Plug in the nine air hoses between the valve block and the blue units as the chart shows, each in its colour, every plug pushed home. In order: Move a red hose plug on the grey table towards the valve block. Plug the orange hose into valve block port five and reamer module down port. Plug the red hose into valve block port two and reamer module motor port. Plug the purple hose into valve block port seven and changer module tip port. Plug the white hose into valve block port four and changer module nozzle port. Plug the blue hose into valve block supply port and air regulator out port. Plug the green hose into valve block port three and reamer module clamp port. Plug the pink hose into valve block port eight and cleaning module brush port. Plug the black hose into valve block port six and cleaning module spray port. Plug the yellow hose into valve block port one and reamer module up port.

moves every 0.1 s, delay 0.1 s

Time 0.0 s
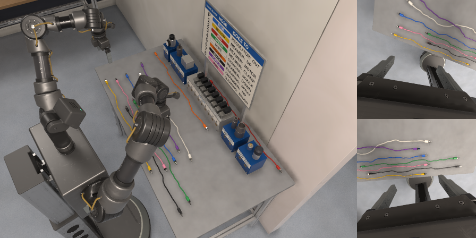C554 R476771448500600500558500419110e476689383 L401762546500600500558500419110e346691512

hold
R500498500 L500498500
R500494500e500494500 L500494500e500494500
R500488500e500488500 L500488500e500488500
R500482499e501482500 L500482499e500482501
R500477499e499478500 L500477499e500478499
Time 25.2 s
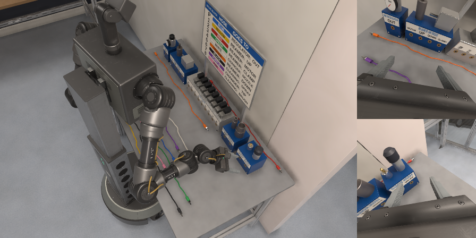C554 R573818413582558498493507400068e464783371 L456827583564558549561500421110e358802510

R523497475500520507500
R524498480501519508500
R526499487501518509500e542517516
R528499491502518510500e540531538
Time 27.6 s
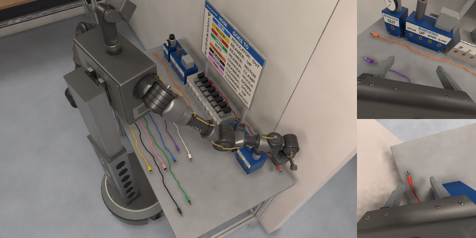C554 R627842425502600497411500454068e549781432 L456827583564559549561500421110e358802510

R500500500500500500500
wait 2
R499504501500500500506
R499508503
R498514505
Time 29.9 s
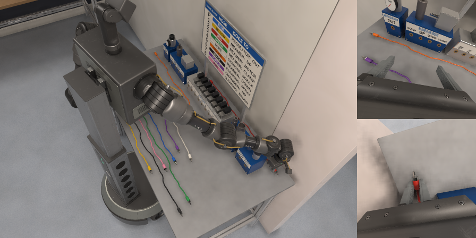C554 R627855427502600496411500454014e551779433 L456827583564559549561500421110e358802510

hold
hold
hold
R500491500498500499500
R499481499496500498500
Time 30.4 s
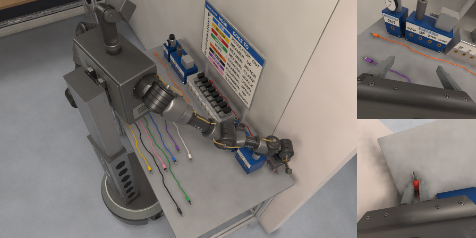C554 R627854427502600496411500454013e550780433 L456827583564559549561500421110e358802510

R499467498492500496500
R499457497488501495500
R499447497485501493500
R499442495484500492500
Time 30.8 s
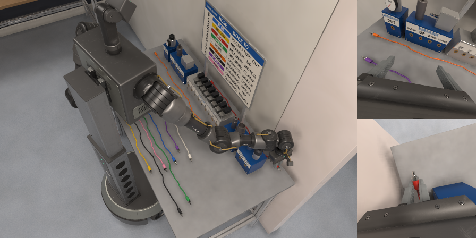C554 R626838426510598481411500455013e544786430 L456827583564559549561500421110e358802510

R499443493484496492500
R500446492484493492500
R500453492485490492500
R501458492486488491500
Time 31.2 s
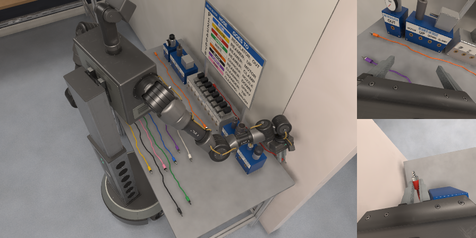C554 R626816423524589462415500447013e542785418 L456827583564559549561500421110e358802510

R500463492487486491500
R500466493488485491500
R501467494489485491500e492495473
R501469494490485490500e491495474
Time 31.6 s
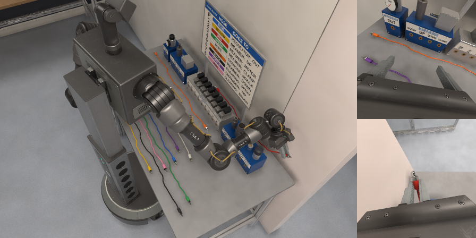C554 R626802420544578454428500431013e540783406 L456827583564559549561500421110e358802510

R501470494491485490500
R501470494491484490500
R501470495492484489500
R500471496492484489500
